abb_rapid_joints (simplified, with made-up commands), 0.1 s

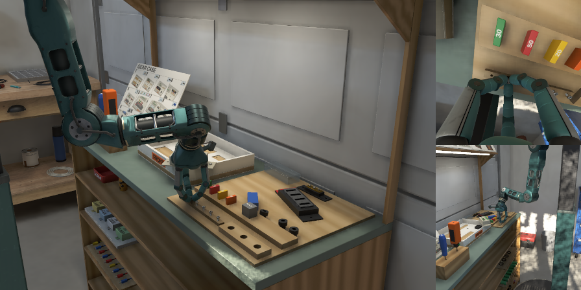R joints 29 3 95 40 -104 84, 375 -85 873, 0 0 -100, -26 -97 0, 5, tips 0 -11 152, 10 6 152, -9 5 152. Torso joints 810. Base. Camera -194 -1018 1389, 55 77 -32, 81 -58 -1
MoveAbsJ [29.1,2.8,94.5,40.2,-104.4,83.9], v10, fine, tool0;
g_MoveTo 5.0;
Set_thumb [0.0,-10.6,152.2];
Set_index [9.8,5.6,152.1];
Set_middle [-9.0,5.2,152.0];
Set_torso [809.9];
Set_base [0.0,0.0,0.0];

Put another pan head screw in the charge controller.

MoveAbsJ [28.7,2.9,97.2,40.6,-106.2,85.4], v150, fine, tool0;
g_MoveTo 0.0;
Set_thumb [0.0,-6.7,150.3];
Set_index [4.5,3.1,149.3];
Set_middle [-3.8,2.7,149.1];
